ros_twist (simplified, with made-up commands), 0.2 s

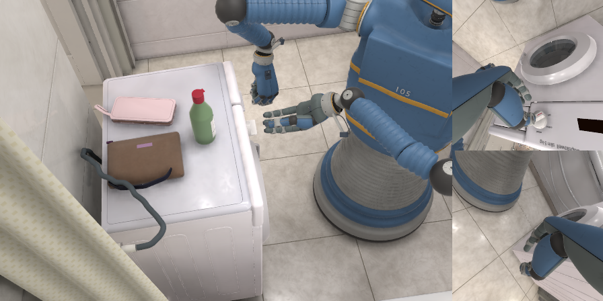R 153 -615 584, 4 -46 -88, 49 78 -39, 20, tips 26 43 198, 37 107 200, 3 70 119, -19 64 107. L 450 -359 861, 68 -73 -3, 38 31 87, 43, tips 26 -40 198, 37 -109 200, 7 -109 199, -22 -110 194. Camera 1341 168 2214, -43 -37 -82, -57 82 -7

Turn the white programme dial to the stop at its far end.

right_twist: {linear: {x: 0.000, y: 0.000, z: 0.000}, angular: {x: 0.00, y: 0.00, z: 0.00}}
right_gripper: {position: 0.020}
right_thumb: {thumb_x: 0.000, thumb_y: 0.000, thumb_z: 0.000}
right_index: {index_x: 0.000, index_y: 0.000, index_z: 0.000}
right_middle: {middle_x: 0.000, middle_y: 0.000, middle_z: 0.000}
right_ring: {ring_x: 0.000, ring_y: 0.000, ring_z: 0.000}
left_twist: {linear: {x: 0.009, y: 0.003, z: 0.036}, angular: {x: -0.04, y: 0.00, z: -0.03}}
left_gripper: {position: 0.043}
left_thumb: {thumb_x: 0.000, thumb_y: 0.000, thumb_z: 0.000}
left_index: {index_x: 0.000, index_y: 0.000, index_z: 0.000}
left_middle: {middle_x: 0.000, middle_y: 0.000, middle_z: 0.000}
left_ring: {ring_x: 0.000, ring_y: 0.000, ring_z: 0.000}
